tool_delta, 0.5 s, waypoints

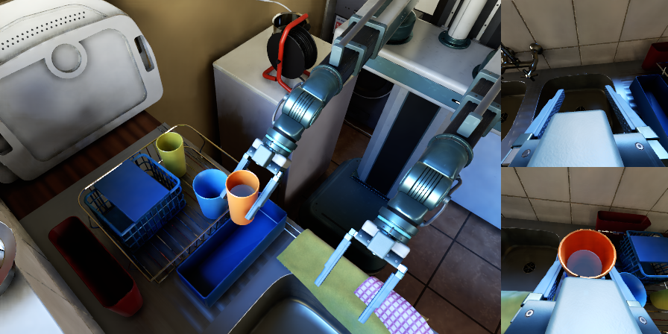R -20 633 375, -54 61 -58, -73 -1 68, 63. L 167 622 180, -56 56 -61, -74 0 68, 80. Camera 1740, 1 80 60, 100 -1 0

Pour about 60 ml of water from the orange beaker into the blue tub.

R500501500500500500490 L500500500500500500500
